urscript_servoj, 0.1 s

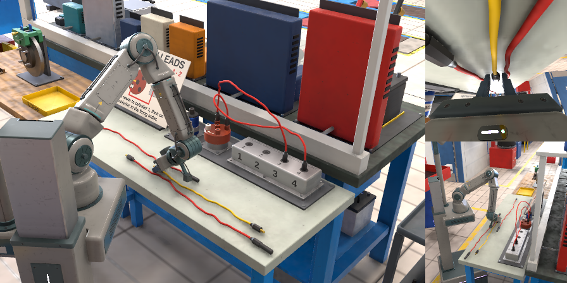R joints 27 51 -35 127 80 74 3, 369 -203 16, 47 55 -69, -76 65 0, 25. Torso joints 533. Base. Camera -1117 -478 983, 87 5 -49, 6 -100 1
servoj([0.4749, 0.8985, -0.6141, 2.2143, 1.4000, 1.2878, 0.0489])
rq_move(196)
set_torso([0.533])
set_base([0.000, 0.000, 0.0000])

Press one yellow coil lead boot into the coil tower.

servoj([0.4831, 0.9013, -0.6231, 2.2079, 1.3874, 1.2858, 0.0453])
set_base([0.000, 0.000, 0.0003])
